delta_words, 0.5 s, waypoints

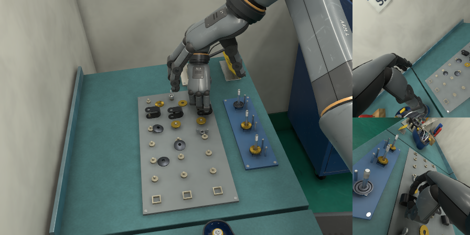R 26 727 860, 0 100 -2, -14 -1 -99, 7, tips 17 29 107, 25 61 109, 6 44 69, -13 40 61. L 26 385 550, 0 100 0, 100 0 -1, 96, tips 17 13 122, 29 -106 123, 6 -107 125, -18 -107 121. Camera 753, -6 66 75, 100 8 0

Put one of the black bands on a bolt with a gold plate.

R right 7 up 27 near 15 tipaway 0 close 7t502516493i499485492m500501495r500501496 L right 0
